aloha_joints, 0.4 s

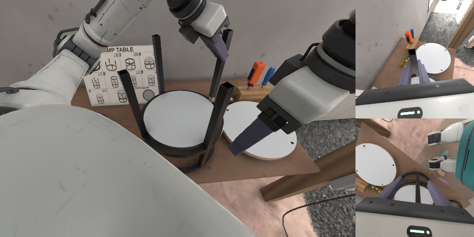R joints 122 16 -94 106 -61 78 16, 347 27 920, 5 14 -99, -95 30 -1, 90. L joints 77 55 -44 121 70 -90 39, 526 213 978, 67 -22 -71, -31 -95 0, 19. Torso joints 197. Base. Head 40 50. Camera 129 50 1161, 49 41 -77, 64 -77 0
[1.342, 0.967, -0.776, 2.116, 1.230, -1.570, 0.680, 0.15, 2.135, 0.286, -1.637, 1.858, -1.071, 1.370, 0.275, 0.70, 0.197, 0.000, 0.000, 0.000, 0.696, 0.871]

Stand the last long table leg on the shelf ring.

[1.283, 0.991, -0.787, 2.144, 1.195, -1.521, 0.685, 0.00, 2.133, 0.283, -1.639, 1.852, -1.071, 1.371, 0.271, 0.70, 0.196, 0.000, 0.000, 0.000, 0.696, 0.871]
